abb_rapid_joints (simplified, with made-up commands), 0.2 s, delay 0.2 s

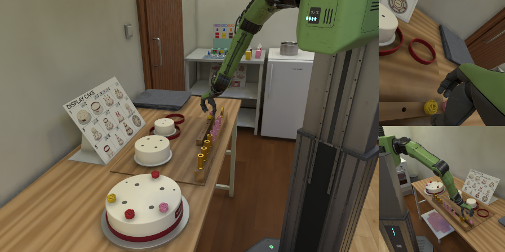R joints -60 52 74 -35 123, -26 -629 87, -18 -2 -98, 9 -100 0, 43, tips 15 18 124, 23 76 126, 7 76 125, -10 40 65. Torso joints 930. Base. Camera 856 431 676, -52 -73 -44, -81 59 -3
MoveAbsJ [-59.7,52.5,74.3,-35.0,123.0], v10, fine, tool0;
g_MoveTo 43.0;
Set_thumb [14.9,18.0,124.2];
Set_index [23.4,75.8,125.7];
Set_middle [6.7,76.1,125.4];
Set_ring [-10.1,40.0,65.5];
Set_torso [929.9];
Set_base [0.0,0.0,0.0];

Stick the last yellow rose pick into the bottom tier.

MoveAbsJ [-53.9,48.6,68.7,-33.3,118.0], v150, fine, tool0;
g_MoveTo 32.3;
Set_thumb [14.9,23.0,124.2];
Set_index [23.4,69.8,125.7];
Set_middle [6.7,71.1,125.4];
Set_ring [-10.1,39.8,65.8];
Set_base [0.1,-0.2,0.0];
